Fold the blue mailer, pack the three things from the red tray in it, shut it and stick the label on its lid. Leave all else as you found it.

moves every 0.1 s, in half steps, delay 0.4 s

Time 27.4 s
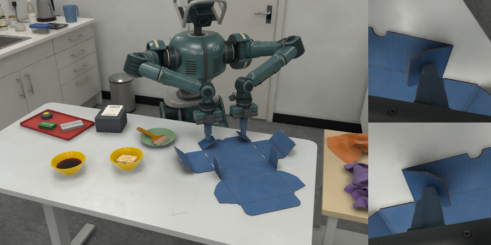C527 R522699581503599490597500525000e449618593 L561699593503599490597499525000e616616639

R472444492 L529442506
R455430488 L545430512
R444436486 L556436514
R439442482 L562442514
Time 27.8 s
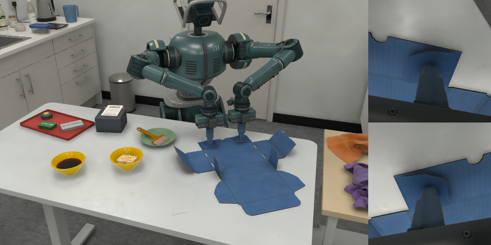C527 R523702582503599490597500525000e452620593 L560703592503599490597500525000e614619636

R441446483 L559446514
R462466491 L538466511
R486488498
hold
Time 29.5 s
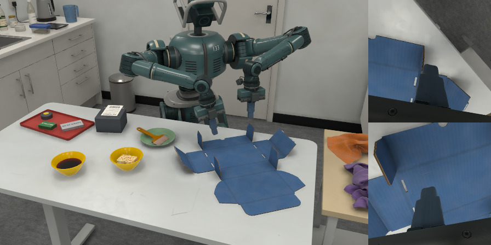C527 R530684569525597499594476525000e446619594 L569684605503600491597500526000e626609651

R529584504505500478500 L498530499
R510568503502500489500 L498532499
R503542500 L501524496
L505510488
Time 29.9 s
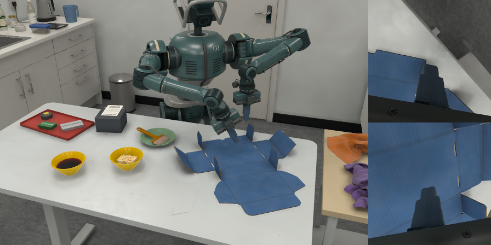C527 R550691563547588507585453524000e457633591 L566690608502600493596499526000e625611649

R499522502 L507494477
L507482474
L508474470
L510472467e494486500
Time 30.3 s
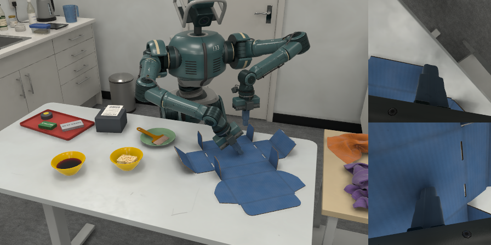C527 R554703563556582509579443522000e458644591 L565696608502600493596499526000e624614647

L512474458e491488498
Re506500500 L515480449e490492494
L516488442e489502488
L517498441
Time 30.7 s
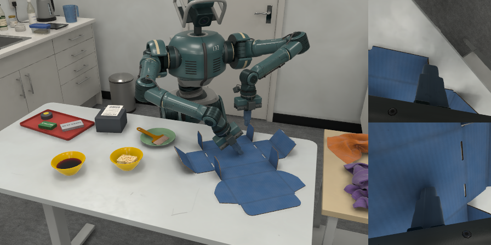C527 R554704563556582509579443522000e457644591 L567693604502600493597499526000e624613647

L517510441
L516522445
L514530454
L513536464502500501500
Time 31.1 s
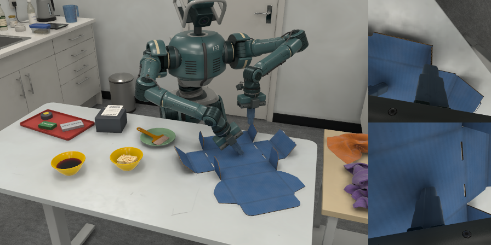C527 R554703563557582508579443522000e458643591 L569687595502600493597500526000e622611645

L509538474
hold
L500508503503500500536
L498466509
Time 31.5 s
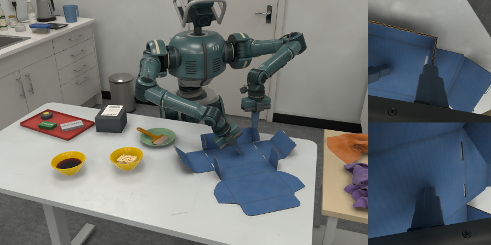C527 R554704563557582508579443522000e458643591 L572686584503600492596500526000e619614642

L505446478498500499500
L518462433491500498500e478488486
L527494404489500498500e465506470
L532508393487500497500
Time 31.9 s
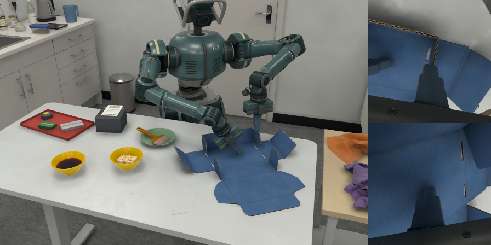C527 R554704563557582508579443522000e458643591 L573687581502600492596500526000e618615640

L530512391487500497500
L530514391487500497500
L527530402489500498500
L522556419491500498500
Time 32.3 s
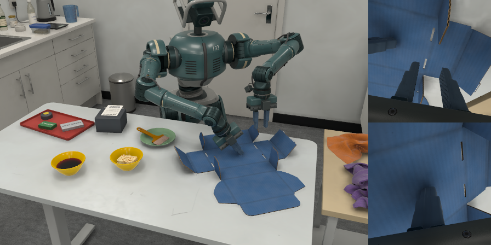C527 R554704563557582509579443522000e458643591 L576680570503599488596500527036e614613638

L516572442494500498488
L509574465496500499500
L503554481
L501526493
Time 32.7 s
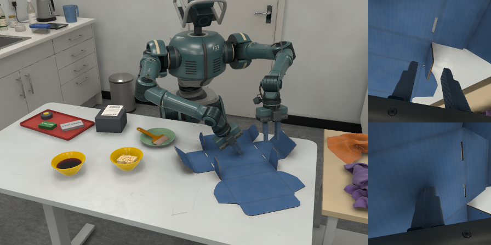C527 R554704563557582509579443522000e458643591 L582683548506598479596500527036e603621629

hold
L501502498
L501504498500500500473
hold
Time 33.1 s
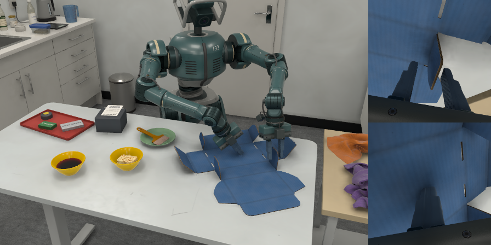C527 R554704563557582509579443522000e458643591 L584696540506597477596500526036e596632625

L501502498
hold
hold
hold
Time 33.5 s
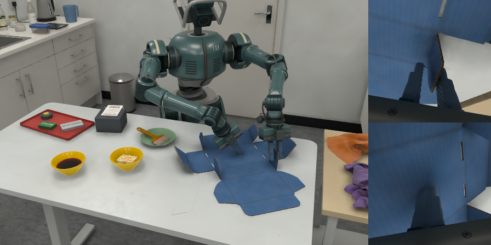C527 R554704563557582509579443522000e458643591 L584696540507597476596500526016e596632625

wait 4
L501502496
hold
hold
R499530504 L500496503502500501500
R499536504 L498488511
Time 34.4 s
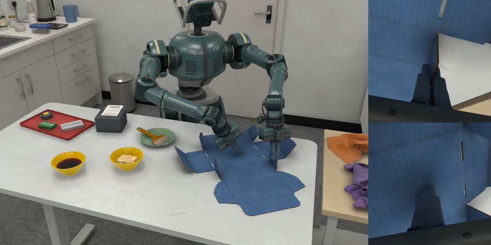C527 R554704563557582509579443522000e458643591 L584696540507597476597500526002e596632625

L494482519504502501500
L493480526
L491480529
L490482533509500502500
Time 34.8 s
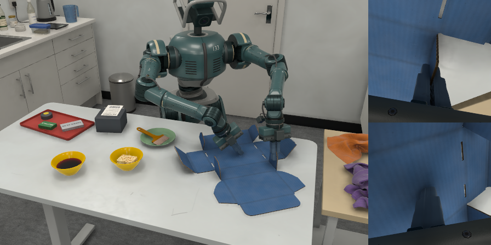C527 R554704563557582509579443522000e458643591 L584696540507597475597500526002e596632625

L487484536
R497536500 L484486539
L483492544507504504500
L482498545e521476515
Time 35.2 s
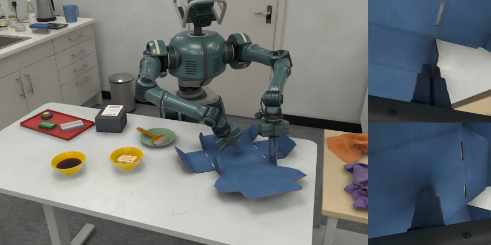C527 R554704563557582510579443523000e458644591 L584694544507597476596500526003e601628627

L481506547509504502500e518482513
L481514550511504502500e516490512
L482524548
L482532545
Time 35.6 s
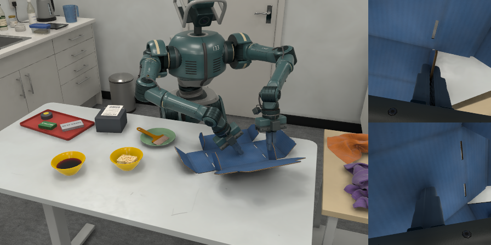C527 R554704563557582510578442523000e458644591 L582692551506597477596500527003e607625630

L484544539510502503500
L487552531510502503500
L490546521
hold
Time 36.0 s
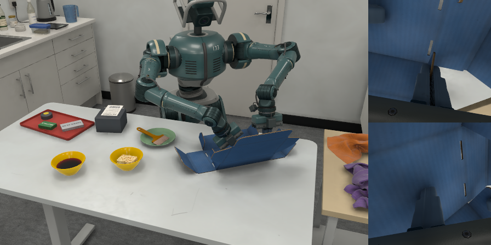C527 R554704563557582510578442523000e458644591 L580694559506597478596500527003e611621633

hold
hold
L499528502506500502500
L497532503506496502500
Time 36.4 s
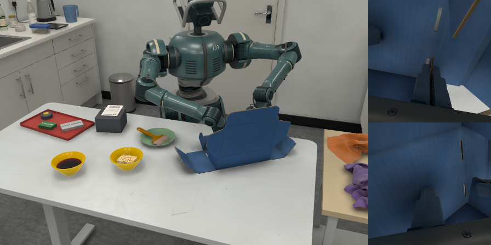C527 R554704563557582509578442523000e458644591 L578698564506598480596499527003e613622635

L498536506
L499538504
L499534502
L500530500
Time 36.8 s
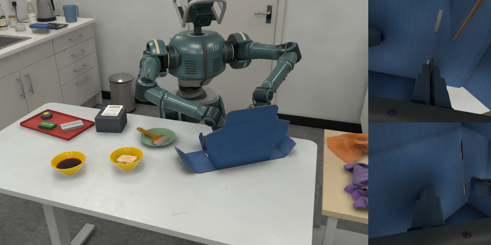C527 R554704563557581509578442523000e458644591 L578699565506598480596500528003e613622634

hold
hold
hold
R483496504503510508540
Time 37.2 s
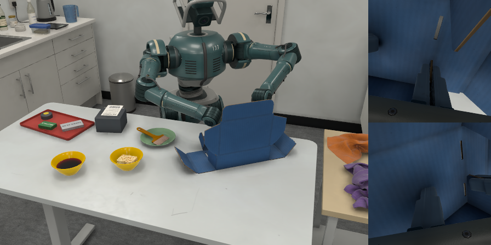C527 R554704563557581509578442523000e458644591 L577701566507598481596499529003e613623634

R470456511506518511540
R460422516508522512540
R466404515505522510540
R467424511506526511540
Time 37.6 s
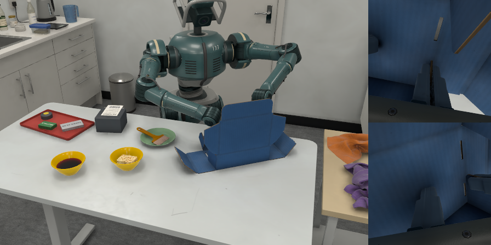C527 R554704563557582509579442522000e458644591 L577701566506598481596500529003e613623634

R465452507508530512540e479442509
R466474503510532513540
R470488501510534513540
R472496499510534513540
